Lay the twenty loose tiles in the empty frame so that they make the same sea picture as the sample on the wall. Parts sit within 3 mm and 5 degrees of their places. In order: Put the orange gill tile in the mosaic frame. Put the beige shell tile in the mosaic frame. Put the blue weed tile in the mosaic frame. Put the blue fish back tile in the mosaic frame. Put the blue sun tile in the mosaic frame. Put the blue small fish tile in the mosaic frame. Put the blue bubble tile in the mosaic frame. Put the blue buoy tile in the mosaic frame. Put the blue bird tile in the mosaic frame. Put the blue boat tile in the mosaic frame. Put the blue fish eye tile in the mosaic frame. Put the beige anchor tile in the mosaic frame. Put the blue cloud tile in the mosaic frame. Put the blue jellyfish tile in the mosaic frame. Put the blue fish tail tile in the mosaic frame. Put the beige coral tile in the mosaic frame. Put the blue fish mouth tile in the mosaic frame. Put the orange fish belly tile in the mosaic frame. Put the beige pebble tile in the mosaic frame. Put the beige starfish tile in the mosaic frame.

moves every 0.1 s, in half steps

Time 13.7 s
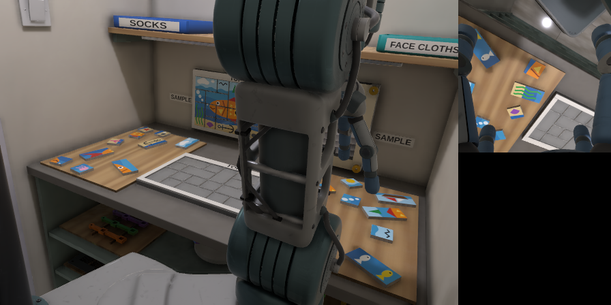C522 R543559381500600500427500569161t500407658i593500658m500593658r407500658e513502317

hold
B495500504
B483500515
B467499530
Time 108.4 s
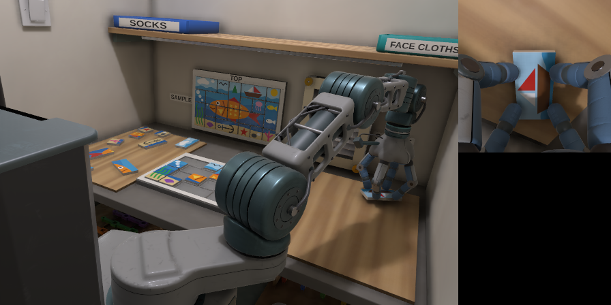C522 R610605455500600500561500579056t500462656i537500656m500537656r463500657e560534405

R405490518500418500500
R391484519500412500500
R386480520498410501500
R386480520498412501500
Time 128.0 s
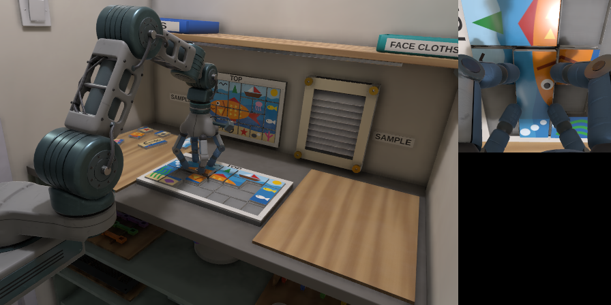C522 R482604478500600500405500469055t500463656i538500656m500537656r462500656e453511418

R500510500t500508498i486500495m500486495r515500495
R500506500t500498500i499500499m500499499r501500499
R499500498t500491501i508500501m500508501r492500501
R500496500t500490501i509500501m500510501r490500501
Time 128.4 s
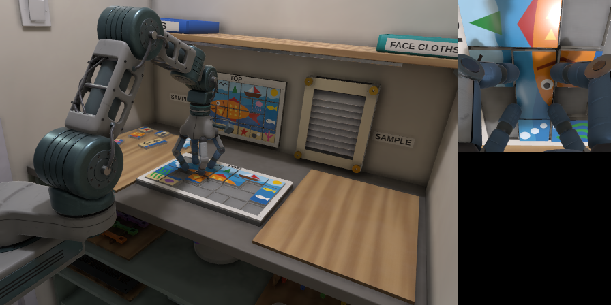C522 R482606478500600500405500469057t500461656i538500656m500538656r462500656e453511419

R500496500t500490502i510500502m500510502
Rt500496501i505500501m500505501r495500501
Rt500499500r499500500
Rt500501500
Ri499500500
R500498500t500496500i505500500m500505500r495500500
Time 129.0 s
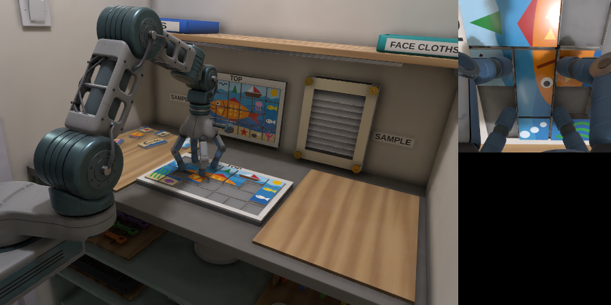C522 R482605478500600500405500469074t500453657i547500658m500546658r454500657e453511418

R500494500
R498488501500502500500t500496500
R495482507500508500500i502500500
R485482520500522500500
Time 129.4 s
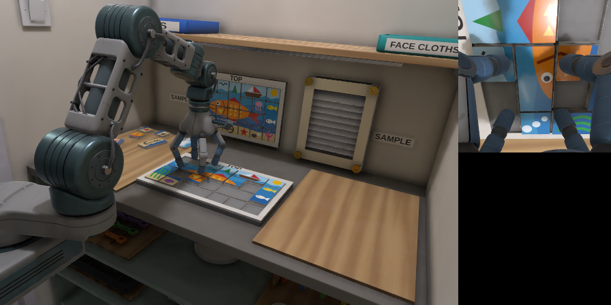C522 R482603479500600500404500473083t500449657i551500658m500551658r449500657e453511418

R470486536500542500500
R450492559500562500500
R433498583500576500500
R421500597500582500500
